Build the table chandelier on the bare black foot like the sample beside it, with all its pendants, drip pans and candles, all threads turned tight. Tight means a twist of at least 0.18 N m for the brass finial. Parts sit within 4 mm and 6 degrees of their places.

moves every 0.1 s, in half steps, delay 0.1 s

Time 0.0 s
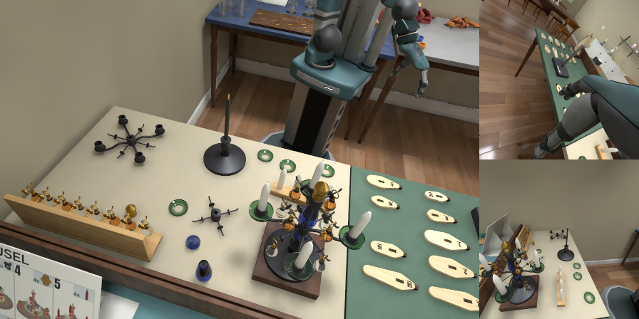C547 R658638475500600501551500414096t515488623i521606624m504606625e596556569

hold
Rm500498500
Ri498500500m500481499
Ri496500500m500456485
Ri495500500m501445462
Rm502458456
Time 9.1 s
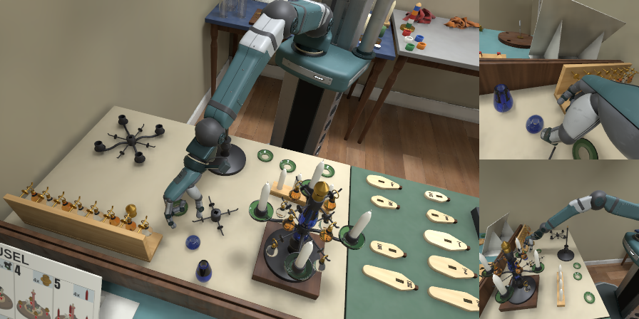C547 R482680354520591463412500452036t515512624i515582625m506544574e536589454

R513554477
R512550479500498500500
R509538484499498502500
R506524490
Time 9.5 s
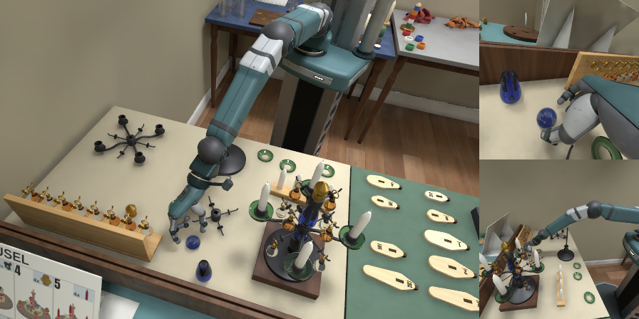C547 R485690350521591464413500450036t515512624i515582625m506544574e536600451

R503512495
R501504498500500500500
hold
hold
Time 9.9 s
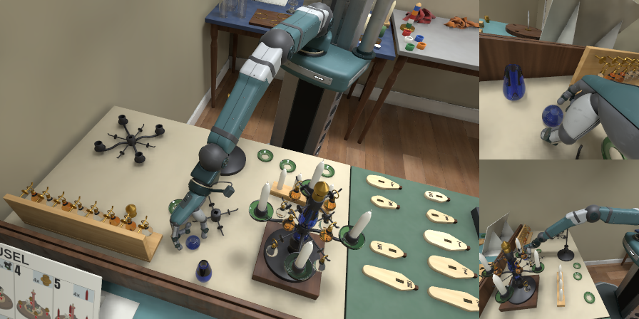C547 R485693349521591464413500450036t515512624i515582625m506544574e537602451

Rt500507500i500495500
hold
Ri500495500
Rt500504500i500495500
Ri500495500
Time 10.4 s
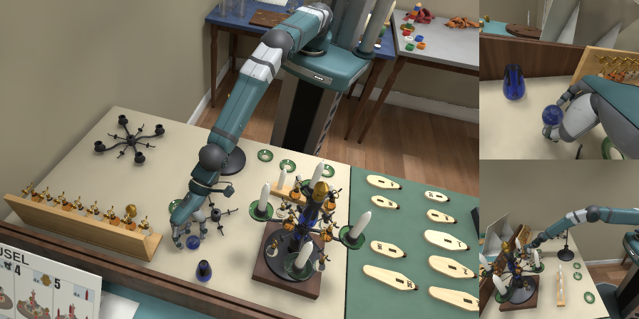C547 R485693349521591463413500450028t516518624i515577625m506544574e537602451

Rt500503500i500495500
Rt500503500i500495500
Rt500504500i500495500
Rt499500500i500499500
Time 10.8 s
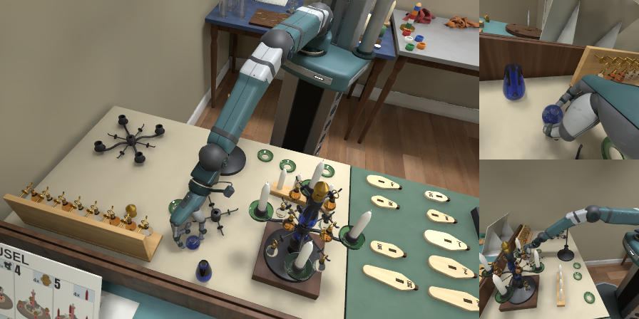C547 R485693349521591463413500450022t516520624i515572626m506544574e537602451

Rt500504499i500496499m500500499
Rt500508498i501492498m500500497
Rt501510498i501490498
Rm500500497
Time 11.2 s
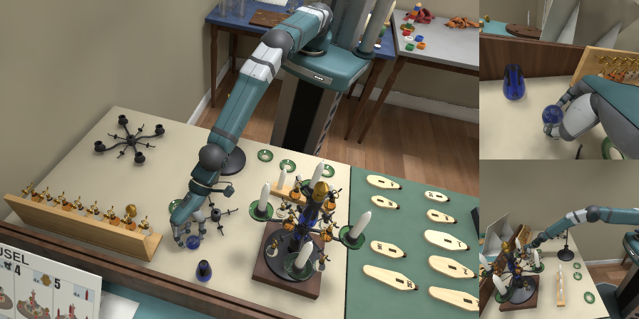C547 R485693349521591463413500450020t516522624i515570625m506544572e537602451

Rt500510498i501490498m500500497
Rm500500497
Rm500500497
Rm500500497
R500496500
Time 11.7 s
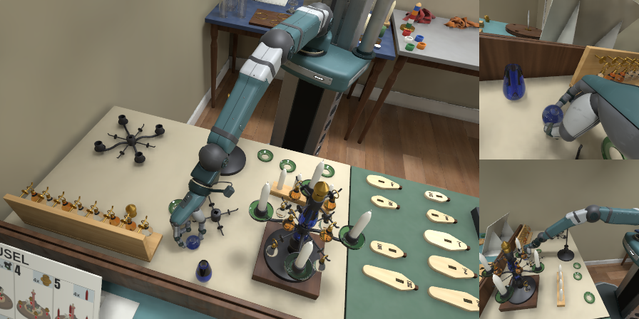C547 R485693349521591463413500450020t515522624i515570625m506544568e537602451

R500482500m500500497
R501466505
R506450529500502500500
R512440555m500501498
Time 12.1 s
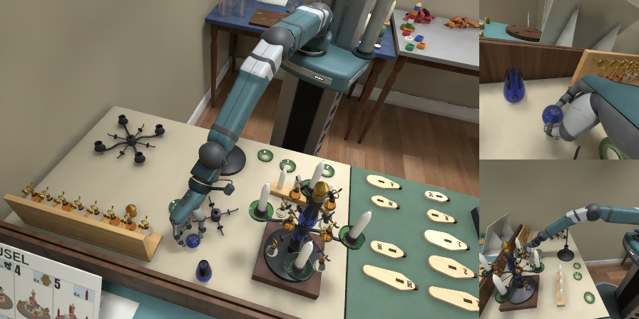C547 R486688350521591463413500450020t515522624i515570625m506544565e537594452

R515430573500504500500
R518428582500504500500
R517426583500504500500
R517424583502504501500
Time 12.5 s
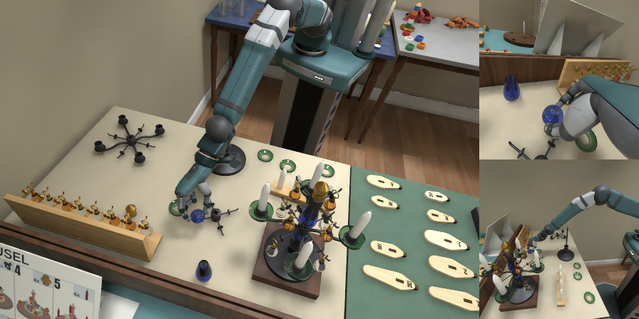C547 R489674365519590462412499453021t515522624i515570625m506545563e539569460

R518422582
R516422581503504499500
R514422580503504499500
R514420580503504499500
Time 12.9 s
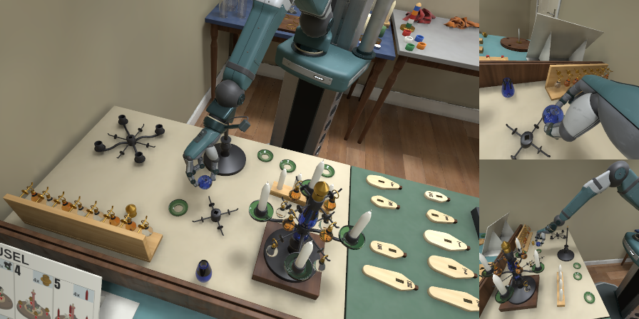C547 R492656384517591462410499456021t515522624i515570625m506545563e545551473

R515420578503504499500
R514420580503506499500
R516420581503506499500
R516422581502506501500
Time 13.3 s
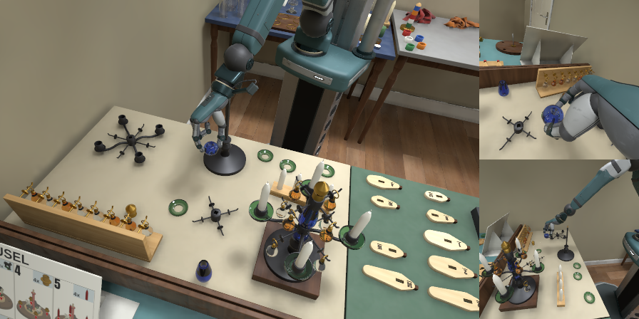C547 R495642398516591462409499459021t515522624i515570625m506545563e553536489

R517424583502506501500
R518428584503506499500
R524434587501508498500
R525444588499510497500
